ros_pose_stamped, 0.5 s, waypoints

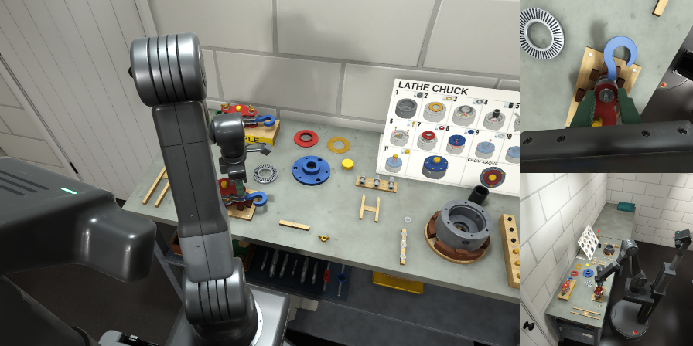R 431 87 91, 0 0 -100, -91 -41 0, 32. Base. Camera -203 -214 921, 63 23 -75, 28 -96 -7
pose: {position: {x: 0.4309, y: 0.0871, z: 0.0914}, orientation: {x: -0.838, y: 0.545, z: 0.000, w: 0.000}}
gripper: {position: 0.0315}
base: {forward: 0.0000, left: 0.0000, turn_left: 0.000}

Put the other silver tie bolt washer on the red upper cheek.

pose: {position: {x: 0.4378, y: 0.0219, z: 0.1196}, orientation: {x: -0.838, y: 0.546, z: -0.001, w: 0.001}}
base: {forward: -0.0002, left: 0.0000, turn_left: 0.000}
